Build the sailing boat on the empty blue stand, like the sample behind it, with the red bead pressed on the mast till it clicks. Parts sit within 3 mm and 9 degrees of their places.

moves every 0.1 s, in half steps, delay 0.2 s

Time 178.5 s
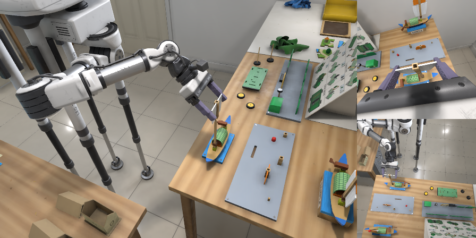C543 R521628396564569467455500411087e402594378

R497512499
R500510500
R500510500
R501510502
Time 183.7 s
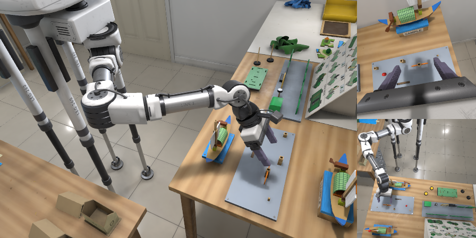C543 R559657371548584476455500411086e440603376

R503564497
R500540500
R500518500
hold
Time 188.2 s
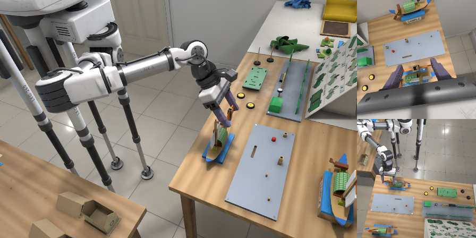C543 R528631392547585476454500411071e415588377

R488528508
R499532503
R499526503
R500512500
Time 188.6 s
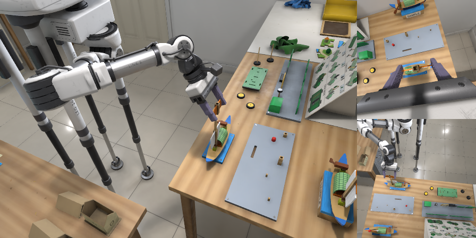C543 R521632396547585476454500411071e410588378

hold
hold
hold
R500504500
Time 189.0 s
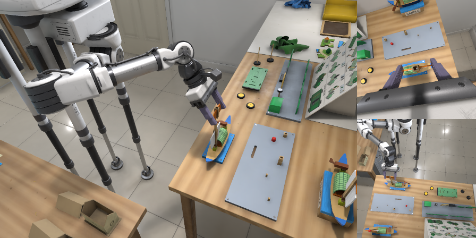C543 R521636397547585476454500411071e410590377

R498508501
R497510499
R497510499
R498510501
R500510500
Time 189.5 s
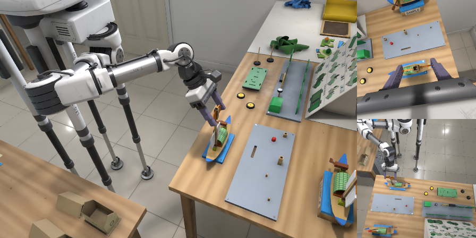C543 R520637396547585476454500411071e409591377

R500510500
R500510500
R500510500
R500510500
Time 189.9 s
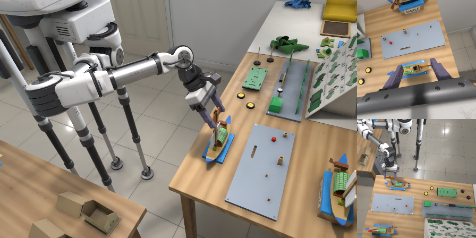C543 R520639396547585476454500411071e409592377

R500510500e498498501
hold
hold
hold
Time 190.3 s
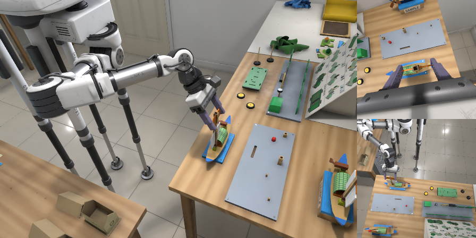C543 R520641396547585476454500411071e409592377

R500512500
R500524500
R500534500
R500534500
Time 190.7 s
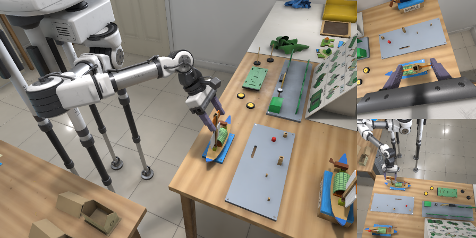C543 R520643396547585476454500411071e409592377

R500530500
R500520500
R500512500
hold
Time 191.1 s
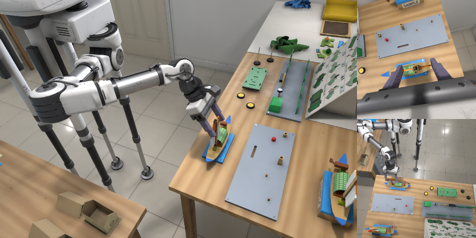C543 R520649396547585476454500411071e410596376

hold
R500500500500500500515
hold
hold
hold
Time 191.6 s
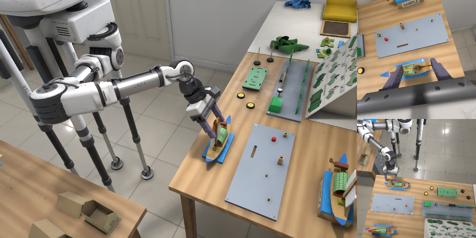C543 R520650396547585476454500411071e410597376

hold
hold
hold
R500496500
R500488500
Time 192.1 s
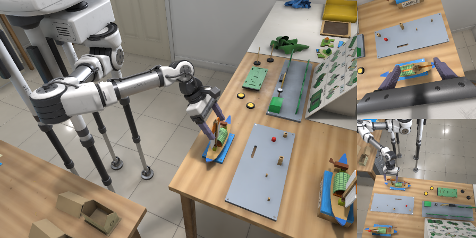C543 R520650396547585476454500411086e410597376

R500478500
R502470499
R511468501497506499500
R526472504497512497460e539470503
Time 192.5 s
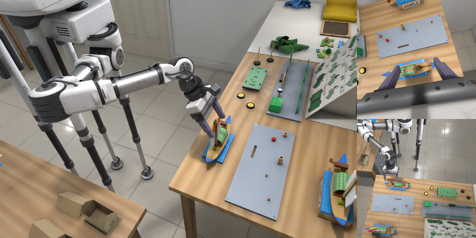C543 R520647396547585476454500411086e410596376

R547488509495522497460
R560502513495530497460
R569512514494534495460
R569516514492536496461
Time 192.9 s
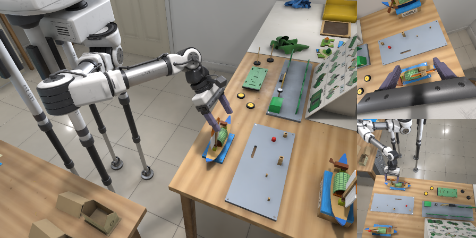C543 R527643397545584469444499417076e417590376

R569520514492536496500
R570524516492536494500
R568528517492536494500
R567530515492534496500
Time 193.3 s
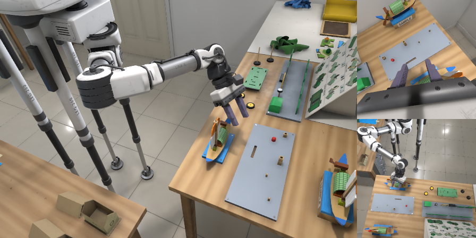C543 R542646400537581454425497434042e441589379

R567530515492534496500
R567532515494536494500e600520553
R568538517494536494500
R568542517492534496500
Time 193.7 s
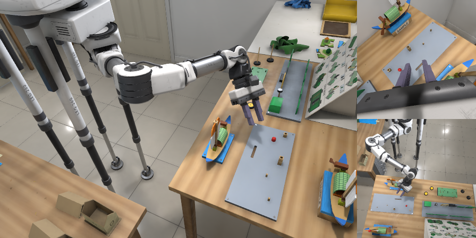C543 R556653403526577441410497456030e464593387

R566552517492534496500
R562560516492532496500
R550568514494526495500
R536568510497518497500
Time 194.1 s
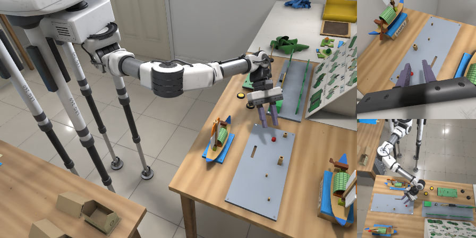C543 R570662407512573433402498480030e484600400

R520554504497510497500
R508536500499504498500
R502518499
R500506500
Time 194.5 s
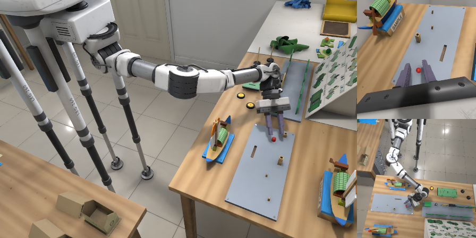C543 R577675408505571429400500492030e495611411

hold
hold
R500506500
R501514502e506498505
R501522502
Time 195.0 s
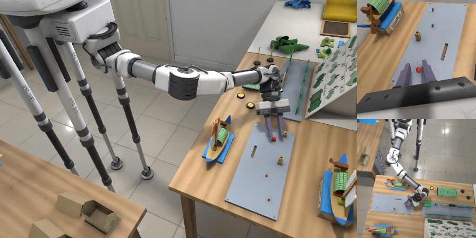C543 R577676408505571430400500492030e495612411

R501524502
R501524502
R500518500
hold
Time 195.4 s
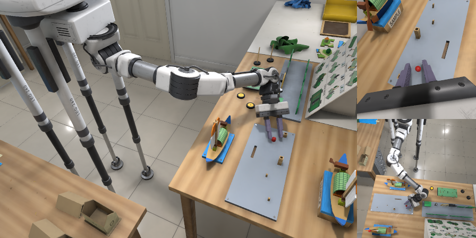C543 R577680409505571430400500492030e496613412

hold
hold
R500502500500500500470
hold
hold
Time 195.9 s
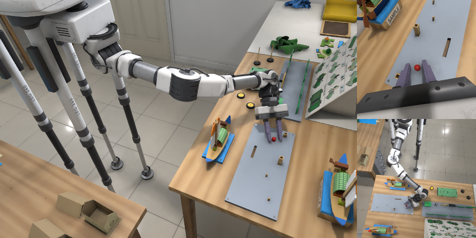C543 R577682409505571430400500492030e496615412

hold
hold
hold
hold
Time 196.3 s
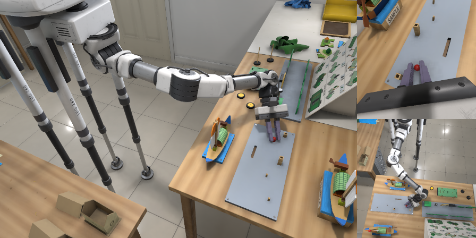C543 R577682409506571430400500492015e496615412

hold
R500488500
R498472501
R496446499
R489426497
R474410491
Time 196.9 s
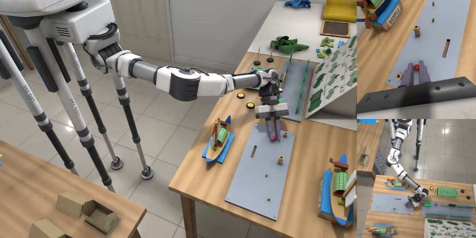C543 R577680409505571430400500492015e495614412

R460406487500502500500e468438466
R445410484
R433416481e450428459
R424426478e439424458
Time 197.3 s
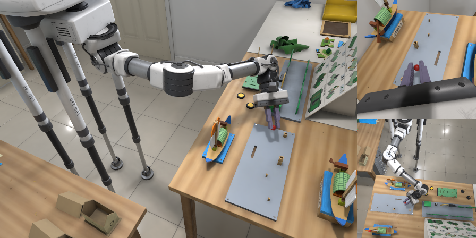C543 R572663407506571430400500492015e491604406

R417434476e433432458
R411444475e426446456
R408450472e420454458
R405452471
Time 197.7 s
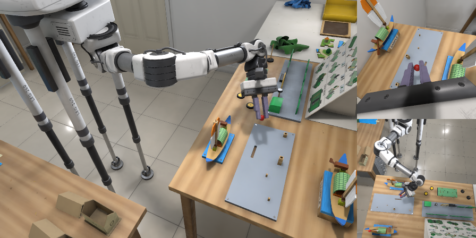C543 R557646403506571430400501492015e478589397

R403454471501502502500
R404458473
R408462474
R420472477e419474481
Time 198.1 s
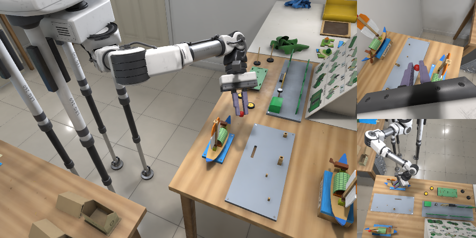C543 R537636398506571430400500492015e460580389

R437486480
R463510488
R486528494
R497532499
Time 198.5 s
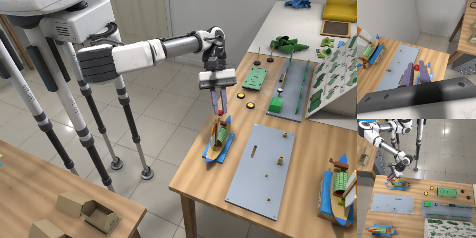C543 R520630393505571430400500493015e443575384

R500524500
R501512502
hold
hold
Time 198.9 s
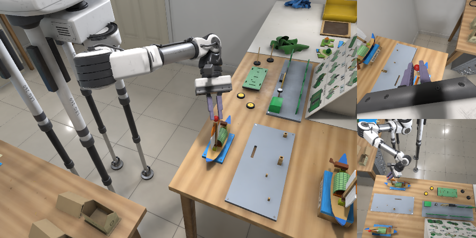C543 R518635392505571430400500493015e443578383

hold
R499500496
R498500494
R500500492
R500500492
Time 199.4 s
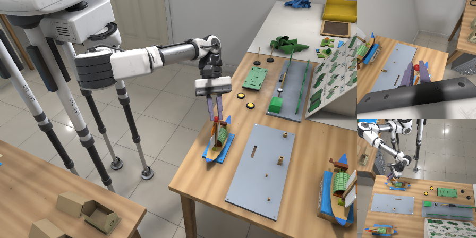C543 R518636392505571430400500493015e442578383

R499498490
R497498490
hold
R501500504
